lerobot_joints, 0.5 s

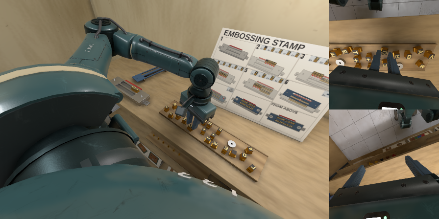R joints 39 112 -12 123 -59 103 -154, 260 -404 257, 0 0 -100, 0 100 0, 110. L joints 94 61 -102 128 86 -82 60, 354 224 41, 0 0 -100, 12 99 0, 19. Torso joints 330. Base. Head 49 47. Camera 81 61 438, 45 52 -73, 76 -65 0
{"right_j1.pos": 39.2, "right_j2.pos": 112.5, "right_j3.pos": -12.3, "right_j4.pos": 122.7, "right_j5.pos": -59.0, "right_j6.pos": 103.4, "right_j7.pos": -153.7, "right_grip.pos": 100, "left_j1.pos": 93.6, "left_j2.pos": 60.6, "left_j3.pos": -101.6, "left_j4.pos": 127.6, "left_j5.pos": 86.0, "left_j6.pos": -82.4, "left_j7.pos": 60.4, "left_grip.pos": 17, "t1.pos": 329.8, "forward.pos": 0.0, "left.pos": 0.0, "turn_left.pos": 0.0, "pan.pos": 49.3, "tilt.pos": 46.8}

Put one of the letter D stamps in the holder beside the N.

{"right_j1.pos": 39.2, "right_j2.pos": 112.5, "right_j3.pos": -12.4, "right_j4.pos": 122.7, "right_j5.pos": -59.1, "right_j6.pos": 103.4, "right_j7.pos": -153.8, "right_grip.pos": 100, "left_j1.pos": 92.5, "left_j2.pos": 60.4, "left_j3.pos": -102.1, "left_j4.pos": 127.4, "left_j5.pos": 84.7, "left_j6.pos": -81.5, "left_j7.pos": 60.6, "left_grip.pos": 17, "t1.pos": 329.9, "forward.pos": -0.1, "left.pos": 0.1, "turn_left.pos": 0.0, "pan.pos": 49.3, "tilt.pos": 46.8}
